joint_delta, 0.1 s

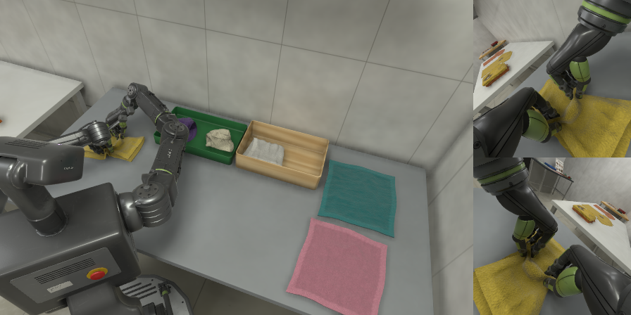R joints 78 29 -70 48 110 -79 -56, 597 -176 22, -15 8 -99, 30 95 3, 3, tips 16 36 125, 22 51 126, 3 56 125, -12 48 122, -27 49 109. L joints 86 -7 -93 72 48 -88 108, 542 -126 21, 8 -14 -99, -92 -39 -2, 5, tips 17 -32 125, 22 -51 126, 4 -52 125, -13 -48 122, -27 -49 109. Torso joints 293. Base. Camera -477 -218 972, 60 -29 -74, -40 -91 3

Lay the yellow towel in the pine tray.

R499499499496498501498497t503536482i497479491m501491496r500499500l500500500 L498500499499501500500495t503464483i496522490m501510495r500501500l500499500 B500500500
